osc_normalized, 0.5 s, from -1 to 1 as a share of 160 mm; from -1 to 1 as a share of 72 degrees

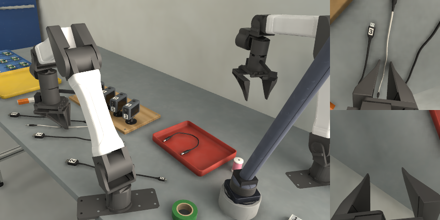R 340 -212 133, -1 -3 -100, 1 100 -3, 75. L 432 439 12, 1 0 -100, -98 22 -1, 22. Camera -471 347 563, 84 -24 -48, -23 -97 7

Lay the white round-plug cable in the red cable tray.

[0.000, 0.000, 0.000, 0.000, 0.000, 0.000, -1.00, -0.009, 0.002, -0.001, 0.004, 0.006, 0.001, 1.00]
